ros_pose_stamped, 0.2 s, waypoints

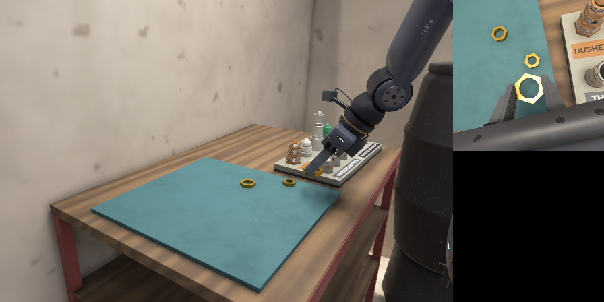R 448 -52 896, 57 6 -82, 10 -100 -1, 38. Base. Camera 204 628 1168, 55 -77 -32, -81 -59 0
pose: {position: {x: 0.4476, y: -0.0516, z: 0.8958}, orientation: {x: -0.953, y: -0.044, z: -0.300, w: 0.018}}
gripper: {position: 0.0383}
base: {forward: 0.0000, left: 0.0000, turn_left: 0.000}

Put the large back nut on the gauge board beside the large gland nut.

pose: {position: {x: 0.4533, y: -0.0777, z: 0.9237}, orientation: {x: -0.953, y: -0.040, z: -0.300, w: 0.017}}
gripper: {position: 0.0013}
base: {forward: 0.0000, left: -0.0001, turn_left: 0.000}
